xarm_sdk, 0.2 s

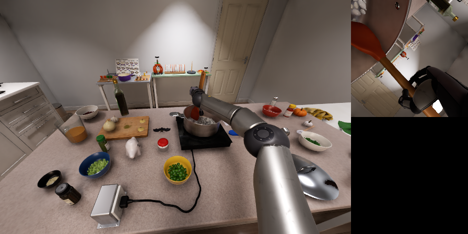R 786 -225 1178, 67 -72 -18, 73 68 0, 7, tips 16 25 91, 15 52 91, 5 38 53, -8 37 47. Base. Head -6 35. Camera 140 -10 1465, 81 -8 -58, -10 -99 0
arm.set_servo_cartesian([786.0, -225.3, 1178.4, -178.7, 79.5, 134.3])
arm.set_gripper_position(77)
arm.move_thumb(15.8, 24.8, 90.5)
arm.move_index(14.9, 51.7, 91.3)
arm.move_middle(5.1, 37.8, 52.8)
arm.move_ring(-8.3, 36.6, 47.1)
base.move(0.0, 0.0, 0.0)
head.move(-5.7, 35.4)

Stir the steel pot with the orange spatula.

arm.set_servo_cartesian([799.9, -271.9, 1180.1, -179.6, 79.7, 133.5])
arm.set_gripper_position(0)
arm.move_thumb(16.8, 47.8, 76.5)
arm.move_index(20.0, 28.8, 75.0)
arm.move_middle(5.1, 37.9, 52.8)
arm.move_ring(-8.3, 36.7, 47.1)
base.move(-0.2, -0.1, 0.0)
